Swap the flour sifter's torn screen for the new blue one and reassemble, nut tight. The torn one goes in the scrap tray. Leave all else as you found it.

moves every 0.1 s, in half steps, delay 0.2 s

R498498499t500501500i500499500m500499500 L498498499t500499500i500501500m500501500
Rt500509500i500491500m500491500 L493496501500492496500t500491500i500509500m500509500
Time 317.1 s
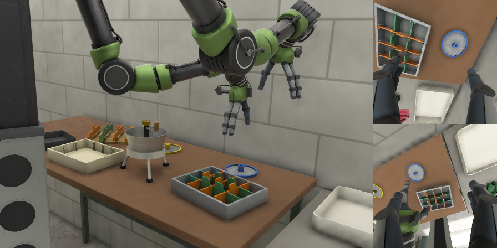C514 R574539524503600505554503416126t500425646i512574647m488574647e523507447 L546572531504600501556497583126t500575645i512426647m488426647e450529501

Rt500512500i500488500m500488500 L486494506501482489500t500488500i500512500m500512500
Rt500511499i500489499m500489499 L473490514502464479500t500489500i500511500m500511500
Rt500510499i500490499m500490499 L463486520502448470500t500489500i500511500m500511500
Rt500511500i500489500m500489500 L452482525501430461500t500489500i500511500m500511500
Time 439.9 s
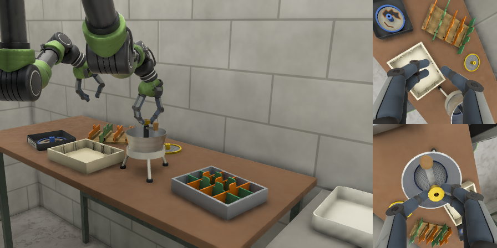C514 R467574550487599496406486469020t500482644i512520646m488518646e455508461 L408560589508592537595481526022t500520645i512481647m488481647e388533480

R500498491500638500500
R498498490500638500500
R497498492497638501500
R495498491497638501500
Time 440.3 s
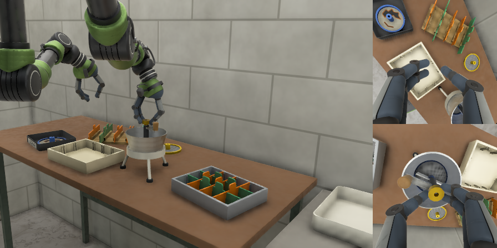C514 R467574549488599507414486549020t500482644i512520646m488518646e456499469 L408560589508592537595481526022t500520645i512481647m488481647e388533480

R495498493499638502500
R493498492499638502500
R492498494499638502500
R493498496499638502500
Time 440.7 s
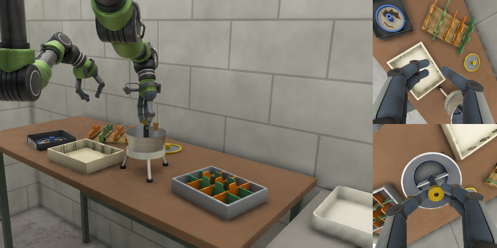C514 R467574549498599513479487597020t500481644i512520646m488518646e459490476 L408560589508592537595481526022t500520645i512481647m488481647e388533480

R493498496499638502500
R492498498501638503500
R493498501501638503500
R495498502501638503500
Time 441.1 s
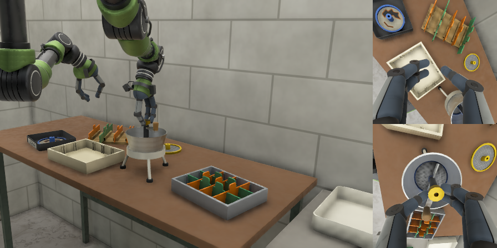C514 R466574549508599510558487581020t500481644i512520646m488518646e463493473 L408560589508592537595481526022t500520645i512481647m488481647e388533480

R495498502500638500500
R496498503500638500500
R498498504502638501500
R500498504502638501500
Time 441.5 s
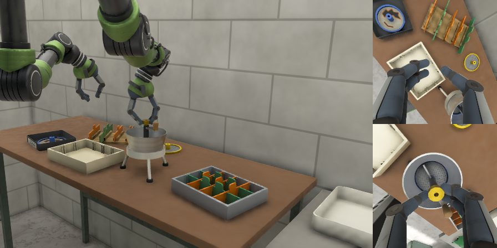C514 R466574549513599501598487511020t500481644i512520646m488518646e463504465 L408560589508592537595481526022t500520645i512481647m488481647e388533480

R500498504502638501500
R503498504500638500500
R504498502501634498500
R503498499501616498500t500521491
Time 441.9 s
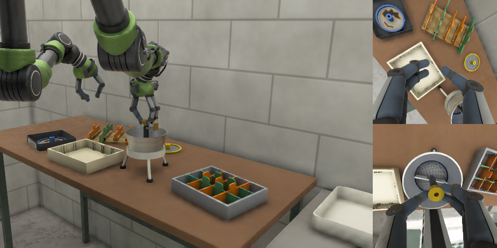C514 R466574550508599489567487427020t500481644i512520646m488518646e462511457 L408560589508592537595481526022t500520645i512481647m488481647e388533480

R503498499501592498500t500516494i500484494m500485494
R502498496501556498500t500506498i500494498m500495498
R502496496t500499500i500501500m500501500
Rt500498500i500502500m500502500
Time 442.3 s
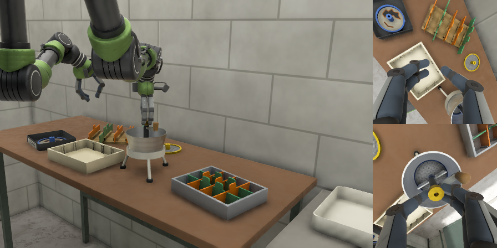C514 R466574550501599486517486402021t500481644i512520646m488518646e459514454 L408560589508592537595481526022t500520645i512481647m488481647e388533480

R499494497499496497500t500497500i500503500m500503500
R499492497501474498500t500497500i500504500m500504500
R498490499501448498500t500497500i500503500m500503500
R499492497503412499500t500499500
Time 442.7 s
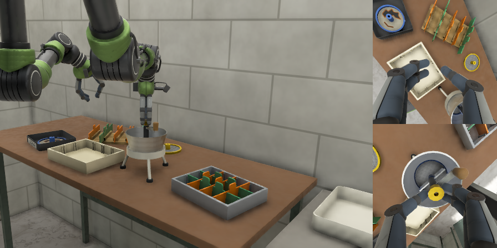C514 R466574550501599486512486402027t500478644i512523646m488521646e459514454 L408560589508592537595481526022t500520645i512481647m488481647e388533480

R495494496502386501500t500499500m500503500
R496496494502368501500t500498501i500501500
R494496495502362501500t500497501
R496496494502362501500
